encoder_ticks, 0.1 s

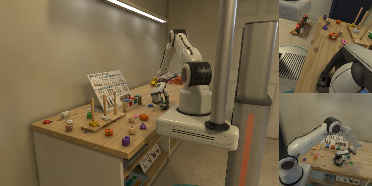R joints 55 52 81 -131 -105 82, 348 -362 24, -34 8 -94, 23 97 0, 22, tips 22 36 176, 22 96 178, 9 62 104, -14 57 93, -30 56 84. Torso joints 491. Base. Camera -113 870 415, 47 -86 -21, -88 -48 0
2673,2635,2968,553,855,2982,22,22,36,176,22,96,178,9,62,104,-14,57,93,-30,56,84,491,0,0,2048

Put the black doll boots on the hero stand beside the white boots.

2677,2598,2999,581,871,3008,6,23,48,174,23,84,175,9,62,99,-14,57,90,-30,56,81,491,0,0,2048
